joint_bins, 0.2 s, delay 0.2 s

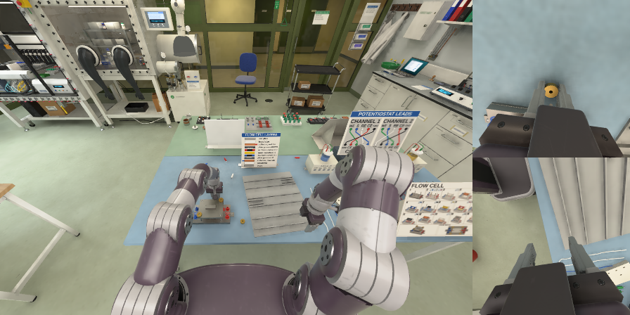R joints 25 12 38 111 0 19 -115, 335 -316 174, 1 0 -100, 100 0 1, 64. L joints -8 71 19 50 0 39 8, 568 119 16, 1 0 -100, 0 -100 0, 25. Torso joints 838. Base. Camera 26 -2 868, 72 -1 -69, -1 -100 0

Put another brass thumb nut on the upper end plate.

128 128 128 128 128 128 128 174 128 123 129 131 128 128 128 53 128 128 128 128
